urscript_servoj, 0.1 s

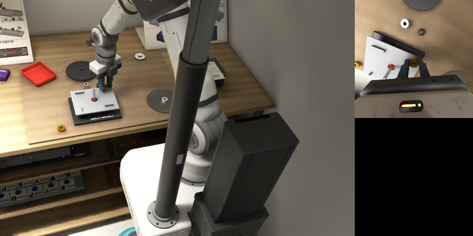R joints -23 29 116 0 35 -6, 491 184 76, 0 0 -100, 50 -87 0, 25. Torso joints 480. Base. Camera -541 402 981, 63 -33 -70, -34 -93 13
servoj([-0.4041, 0.5048, 2.0314, -0.0040, 0.6043, -0.1117])
rq_move(197)
set_torso([0.480])
set_base([0.000, 0.000, 0.0000])

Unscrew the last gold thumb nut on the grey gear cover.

servoj([-0.4039, 0.5052, 2.0317, -0.0033, 0.6030, -0.5835])
rq_move(255)
